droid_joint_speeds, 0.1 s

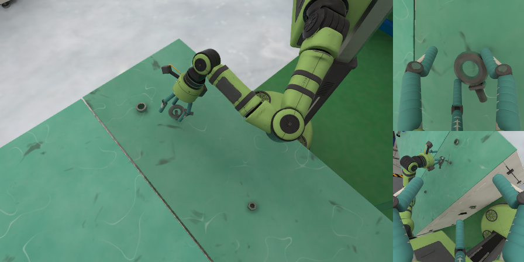R joints 79 52 -32 142 -85 77 53, 359 -58 352, 43 71 -56, 70 -66 -29, 102. L joints 20 68 -14 117 -134 90 30, 484 435 93, 44 28 -85, 10 -96 -26, 70. Torso joints 668. Camera 301 863 828, 10 -45 -89, -98 -22 0

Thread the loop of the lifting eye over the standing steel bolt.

[0.00, 0.00, 0.00, 0.00, 0.00, 0.00, 0.00, 0.00, 0.04, -0.06, -0.10, 0.01, -0.07, 0.01, -0.04, 0.39, 0.000]
